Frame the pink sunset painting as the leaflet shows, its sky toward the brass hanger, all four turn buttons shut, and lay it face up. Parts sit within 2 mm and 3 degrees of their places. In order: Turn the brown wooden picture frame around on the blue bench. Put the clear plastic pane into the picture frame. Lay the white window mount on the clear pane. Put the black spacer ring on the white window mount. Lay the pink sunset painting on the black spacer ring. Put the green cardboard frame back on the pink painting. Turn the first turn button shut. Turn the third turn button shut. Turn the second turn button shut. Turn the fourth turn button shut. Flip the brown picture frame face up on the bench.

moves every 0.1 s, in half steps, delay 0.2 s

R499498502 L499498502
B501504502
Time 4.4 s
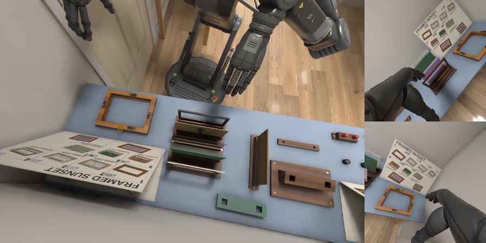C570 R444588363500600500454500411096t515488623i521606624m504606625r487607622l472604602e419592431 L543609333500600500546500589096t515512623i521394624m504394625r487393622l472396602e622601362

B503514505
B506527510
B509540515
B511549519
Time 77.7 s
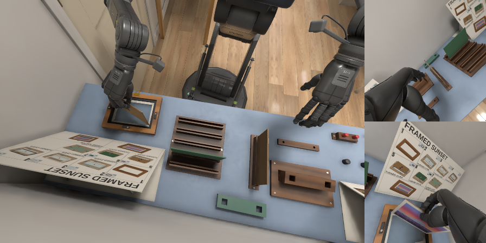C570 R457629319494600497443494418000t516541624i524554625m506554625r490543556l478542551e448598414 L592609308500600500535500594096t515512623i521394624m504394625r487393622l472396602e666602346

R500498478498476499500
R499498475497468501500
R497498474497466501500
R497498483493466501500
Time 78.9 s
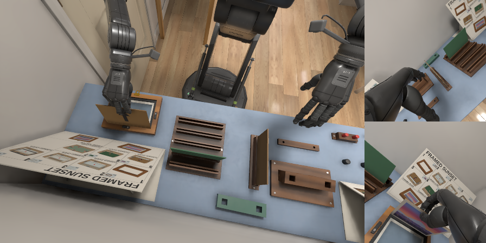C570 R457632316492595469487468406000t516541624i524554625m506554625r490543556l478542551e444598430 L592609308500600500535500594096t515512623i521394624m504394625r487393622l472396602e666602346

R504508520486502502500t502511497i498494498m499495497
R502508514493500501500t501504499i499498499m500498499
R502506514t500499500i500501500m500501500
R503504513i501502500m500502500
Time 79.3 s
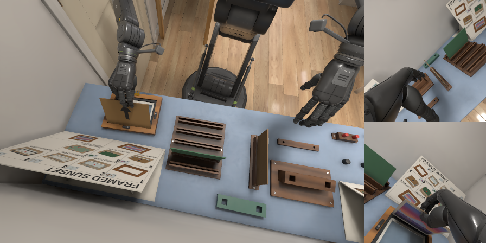C570 R458634322490587452487451414000t516540624i524554625m506554625r490543556l478542551e446602443 L592609309500600500535500594096t515512623i521394624m504394625r487393622l472396602e666602346

R504502511t500499499i500502500m500502500
R503502513t500498500i500503500m500502500
R502504514t500498500i500502500m500502500
R503508517504500500500t500493500i500507500m500507500r500499502l500499501
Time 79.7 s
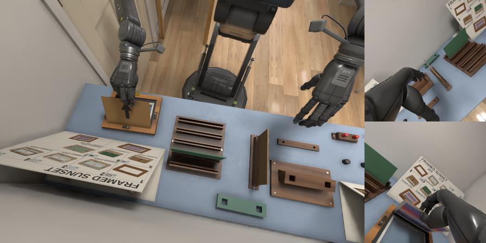C570 R458635325491587452487451414003t516539624i524556625m506556625r490543556l478542551e446602446 L592609308500600500535500594096t515512623i521394624m504394625r487393622l472396602e666602346

R504512520510500498500t500497500i500502500m500502500r500500503
R504516520511500496500t500493500i500506500m500507500r500498505l501498505
R503520517511500496500t500497500i500502500m500502500r500499503l501499504
R502524514513498497500t500492500i500508500m500507500r500497504
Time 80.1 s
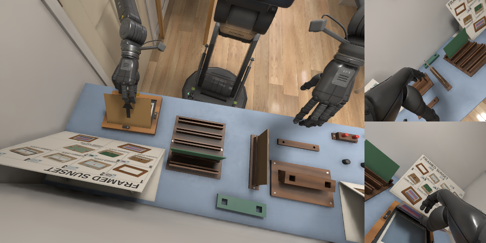C570 R459638329491589456487455412013t515533624i524561625m506561625r490543558l478541552e445600448 L592609308500600500535500594096t515512623i521394624m504394625r487393622l472396602e666602346

R503524513513498497500t500498500i499502500m500502500r500498504l500500502
R504528511513500497500t500494500i499507500m500507500
R503528508511500496500t500498500i500502500m500502500l500500502
R503528504511498496500t500493500i500507500m500507500r500501502
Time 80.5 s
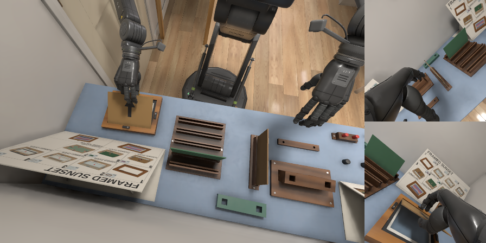C570 R459643332493593463487462408025t515527624i524567625m506567625r490540563l478540556e444598448 L592609308500600500535500594096t515512623i521394624m504394625r487393622l472396602e666602346

R501528503510498498500t500498500i500502500m500502500l501500502
R502526501510500498500t500493500i500506500m500506500
R501522498508500497500t500497500i500502500m500502500
R499518497507500499500t500492500i500506500m500506500l500500501
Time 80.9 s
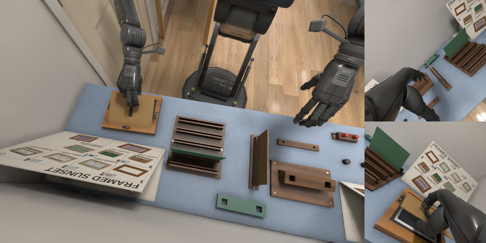C570 R460651334496596471486471405036t515521624i524572625m506572625r490540566l479539558e445599445 L592609308500600500535500594096t515512623i521394624m504394625r487393622l472396602e666602346

R499516497505500498500t500493499
R501508498503500499500
R501500503t500499500
R501498507t500502500
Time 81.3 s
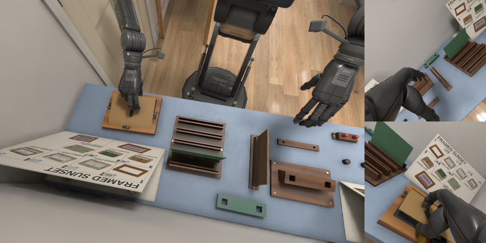C570 R460654333497597476486476404049t515514624i524578625m506578625r490540566l479539559e445600443 L592609308500600500535500594096t515512623i521394624m504394625r487393622l472396602e666602346

R502498510t500503501
R504498511t500503500
R504498511
R501500512t500501500
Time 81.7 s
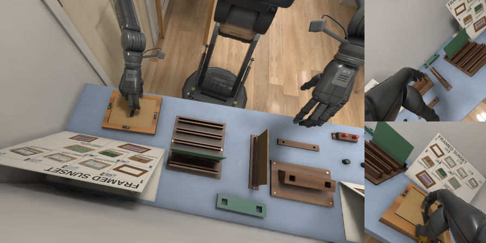C570 R460655335497597476486476404050t515513624i524579625m506579625r490540566l479539560e445600445 L592609308500600500535500594096t515512623i521394624m504394625r487393622l472396602e666602346

R501498512
hold
hold
R500500500
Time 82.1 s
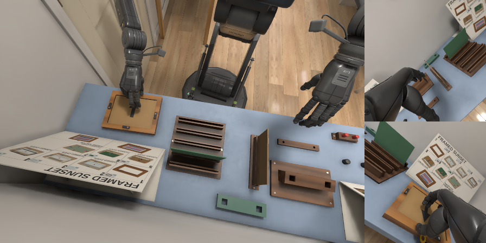C570 R460655337497597476486476404049t515515624i524579625m506579625r490540566l479539560e444599446 L592609308500600500535500594096t515512623i521394624m504394625r487393622l472396602e666602346

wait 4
R501500498
hold
hold
hold
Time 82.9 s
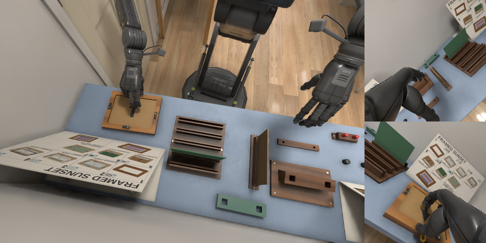C570 R460655337497597476486476404049t515515624i524579625m506579625r490540566l479539560e444599446 L592609308500600500535500594096t515512623i521394624m504394625r487393622l472396602e666602346

R500474500
R502448501503500499500t500503500i500497500m500497500
R515426496504500500500t500508500i500492500m500492500
R530418493504500500500t500512500i500488500m500488500e486474479
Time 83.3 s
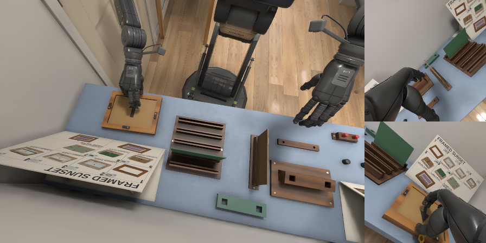C570 R460651337497597476486476404049t515515624i524579625m506579625r490540566l479539560e444598446 L592609308500600500535500594096t515512623i521394624m504394625r487393622l472396602e666602346

R550416489505500498500t500502500i500499500m500499500
R568422485508500497500t500507499i500497499m500497499r500500498l500500499
R576430478510500498500t500502500i500497500m500497500r501500500l501500500
R577436472509502500500t500503500i500496500r500500501
